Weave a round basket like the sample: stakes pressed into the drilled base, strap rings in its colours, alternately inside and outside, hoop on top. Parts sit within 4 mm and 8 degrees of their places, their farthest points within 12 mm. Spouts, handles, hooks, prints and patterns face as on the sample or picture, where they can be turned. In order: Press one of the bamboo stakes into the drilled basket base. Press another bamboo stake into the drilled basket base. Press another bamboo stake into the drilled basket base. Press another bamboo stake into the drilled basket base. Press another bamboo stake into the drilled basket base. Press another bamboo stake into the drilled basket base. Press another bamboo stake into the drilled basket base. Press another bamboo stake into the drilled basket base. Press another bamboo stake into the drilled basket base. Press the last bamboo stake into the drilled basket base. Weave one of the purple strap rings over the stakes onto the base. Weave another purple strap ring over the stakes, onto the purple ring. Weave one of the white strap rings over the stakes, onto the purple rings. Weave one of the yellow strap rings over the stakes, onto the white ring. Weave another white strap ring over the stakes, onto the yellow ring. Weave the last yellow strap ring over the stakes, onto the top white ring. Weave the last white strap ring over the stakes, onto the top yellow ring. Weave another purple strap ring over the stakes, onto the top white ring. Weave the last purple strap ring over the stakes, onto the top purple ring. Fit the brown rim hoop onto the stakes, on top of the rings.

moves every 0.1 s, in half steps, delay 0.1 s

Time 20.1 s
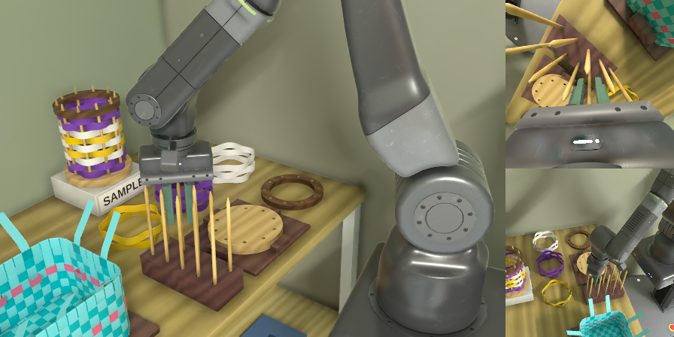C528 R462626450497600500401497487020e515495422

R501498501500500500480
hold
hold
R501498499
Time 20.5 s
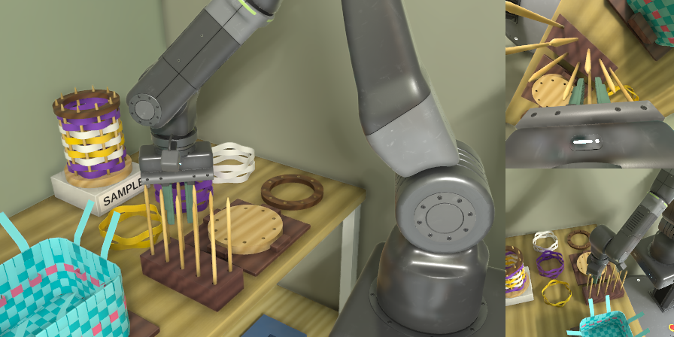C528 R462626450497600500401497487005e515495422

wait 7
R503498500
hold
hold
hold
R503480500
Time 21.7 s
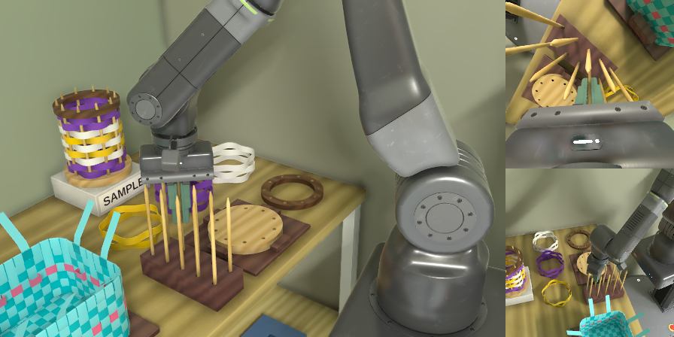C528 R462626450496600500401496487005e515495422

R503458500
R507442501
R513438507
R528456526
